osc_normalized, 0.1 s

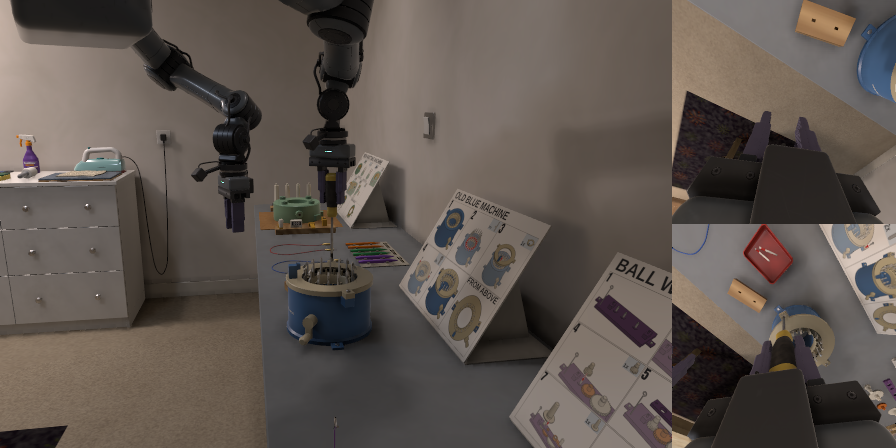R 486 45 269, 0 0 -100, 64 -77 0, 30. L 310 215 189, 0 0 -100, 0 -100 0, 36. Base. Camera -71 -932 473, 49 84 -23, 87 -50 1

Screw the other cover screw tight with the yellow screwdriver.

[-0.001, 0.002, 0.002, 0.000, 0.000, 0.312, 1.00, 0.000, 0.000, 0.000, 0.000, 0.000, 0.000, 0.23, 0.000, 0.000, 0.000]
